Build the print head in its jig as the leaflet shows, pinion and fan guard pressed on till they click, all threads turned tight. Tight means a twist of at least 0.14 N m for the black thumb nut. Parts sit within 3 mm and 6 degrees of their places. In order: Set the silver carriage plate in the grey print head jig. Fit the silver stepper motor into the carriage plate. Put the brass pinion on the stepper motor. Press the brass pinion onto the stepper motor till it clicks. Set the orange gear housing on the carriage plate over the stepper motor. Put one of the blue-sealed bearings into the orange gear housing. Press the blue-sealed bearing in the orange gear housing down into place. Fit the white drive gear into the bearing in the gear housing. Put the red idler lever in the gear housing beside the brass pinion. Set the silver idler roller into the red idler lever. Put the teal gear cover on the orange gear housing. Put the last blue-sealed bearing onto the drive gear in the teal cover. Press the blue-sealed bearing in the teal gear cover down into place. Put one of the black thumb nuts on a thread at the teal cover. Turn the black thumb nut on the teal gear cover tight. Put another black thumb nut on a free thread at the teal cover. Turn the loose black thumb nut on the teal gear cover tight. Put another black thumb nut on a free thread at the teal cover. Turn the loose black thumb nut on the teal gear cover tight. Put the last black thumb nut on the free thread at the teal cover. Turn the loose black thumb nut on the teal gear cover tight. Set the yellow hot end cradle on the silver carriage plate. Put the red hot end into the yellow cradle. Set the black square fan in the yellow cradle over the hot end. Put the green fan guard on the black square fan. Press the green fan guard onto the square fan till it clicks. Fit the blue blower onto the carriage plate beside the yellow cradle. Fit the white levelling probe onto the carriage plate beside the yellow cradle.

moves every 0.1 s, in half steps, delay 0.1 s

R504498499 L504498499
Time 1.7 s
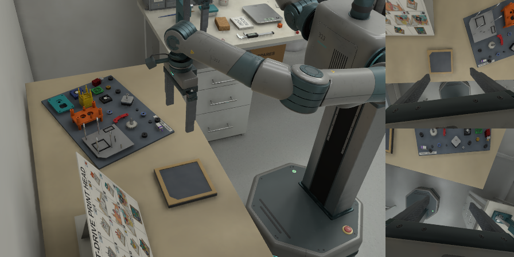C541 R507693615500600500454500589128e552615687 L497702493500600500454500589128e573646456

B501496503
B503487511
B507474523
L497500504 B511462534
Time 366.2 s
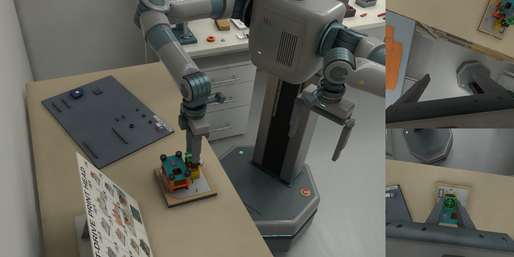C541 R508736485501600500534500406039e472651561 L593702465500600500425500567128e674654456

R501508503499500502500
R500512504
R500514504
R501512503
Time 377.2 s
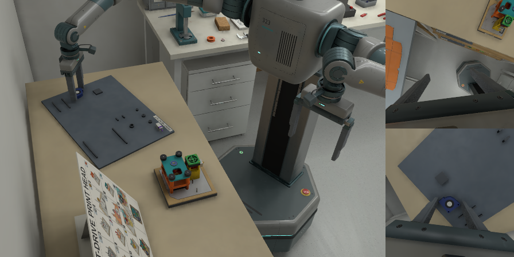C541 R392758591500600500487500401074e442667656 L592702466500600500425500567128e674654456

hold
R503498499500500500494
hold
hold
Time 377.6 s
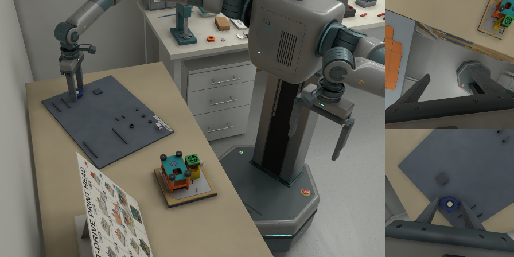C541 R392758591500600500487500401067e442667656 L592702466500600500425500567128e674654456

R504496500
R510486495500500500494
R522470483e500482493
R549438455500504500500e500466488
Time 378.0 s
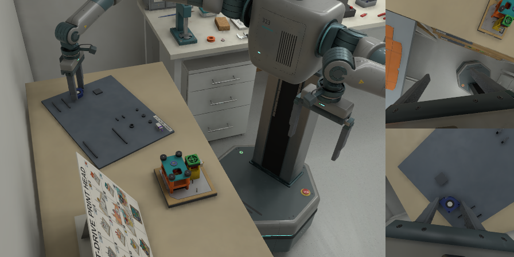C541 R392757591500600500487500401067e442667657 L592702466500600500425500567128e674654456

R579408426500506500500
R606390401500508500500
R622390387501508498500
R628412381501510498500e497448430
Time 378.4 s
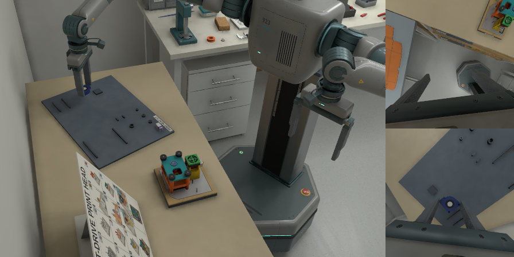C541 R405743578500600500483500401067e442660655 L592702466500600500425500567128e674654456

R630440378499510497500
R631468379499510497500
R630486378499510497500
R631496379499510497500e502478386
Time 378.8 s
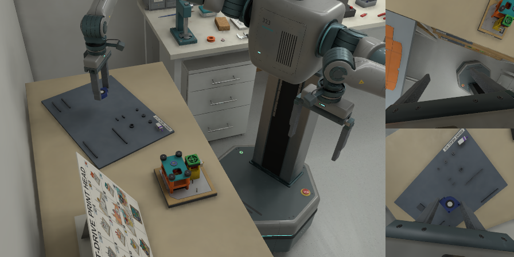C541 R427733558500600500478500403067e442653643 L592702466500600500425500567128e674654456

R630498378498510499500
R629498380498508499500
R629498380498508499500
R629498380498510499500e529486365
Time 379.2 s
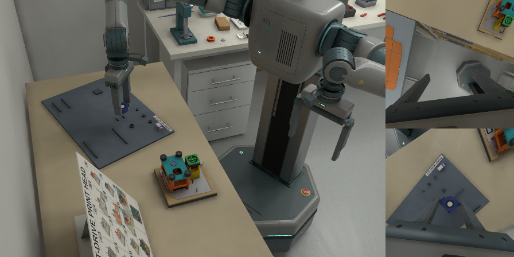C541 R449733537501600500472500404067e443649623 L592702465500600500425500567128e674654456

R629498380498510499500e539488357
R630498381498510499500e548488358
R630498381498508499500
R629498380498510499500
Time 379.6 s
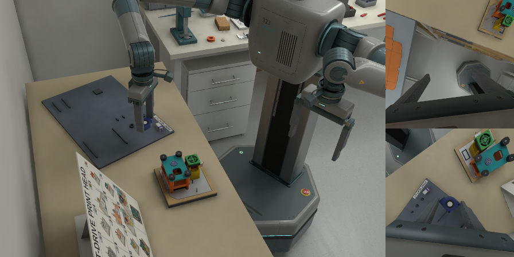C541 R471733516501600500467500406067e449646600 L593702465500600500425500567128e674654456

R628498381498510499500
R628498381498510499500
R628498381497508501500
R624498384497508501500
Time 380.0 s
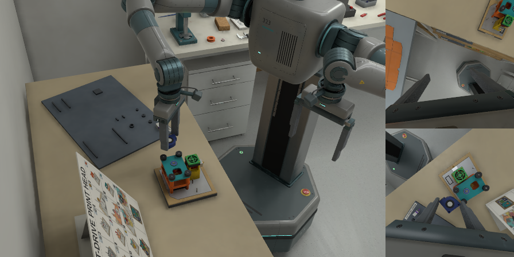C541 R492733495501600500461501408067e461646576 L593702465500600500425500567128e674654456

R618498390497508501500
R599500408498508499500
R577500430498506499500
R547502458
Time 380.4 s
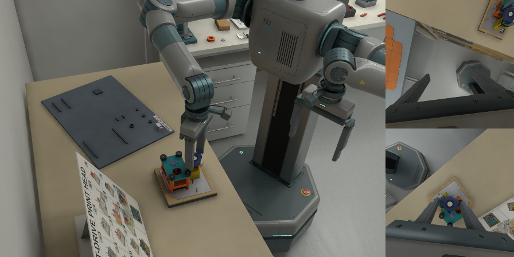C541 R512733477501600500457501410067e477648556 L593702465500600500425500567128e674654456

R523502481
R508502495
hold
hold
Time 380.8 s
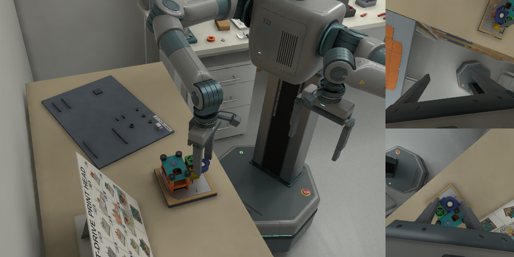C541 R516734473501600500456500410067e483650551 L593702465500600500425500567128e674654456

hold
hold
R500498504
R497498508
hold
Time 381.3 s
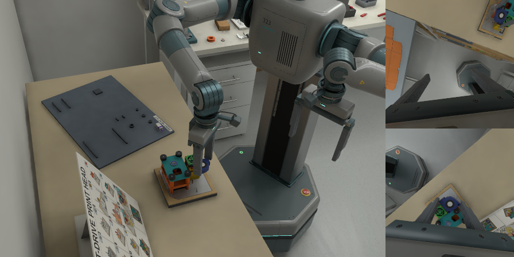C541 R516734473501600500456500410067e483650551 L593702465500600500425500567128e674654456

R497498505
hold
hold
hold
hold
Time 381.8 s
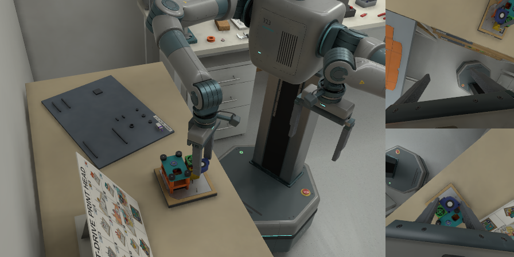C541 R516734473501600500456500410067e483650551 L593702465500600500425500567128e674654456

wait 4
R500502504
R500510504
R500522504
R501534503500502500500
R502542504
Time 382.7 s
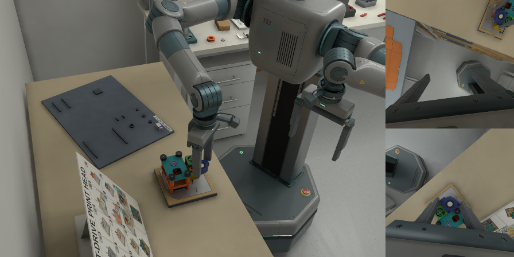C541 R516736473501600500456500410067e483651551 L593702465500600500425500567128e674654456

R501546503
R501546503
R501546503
R501540503
